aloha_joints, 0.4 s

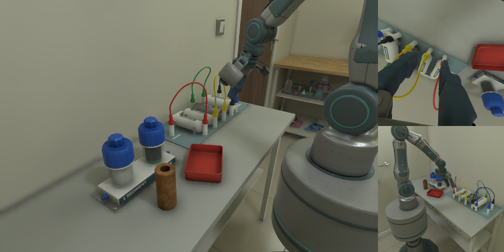R joints -8 -1 139 6 23 -28, 426 63 197, 33 8 -94, -49 87 -9, 50. Torso joints 149. Base. Camera -206 664 508, 75 -48 -46, -54 -84 0
[-0.132, -0.014, 2.418, 0.106, 0.394, -0.490, 0.55, 0.149, 0.000, 0.000, 0.000]

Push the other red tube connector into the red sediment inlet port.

done
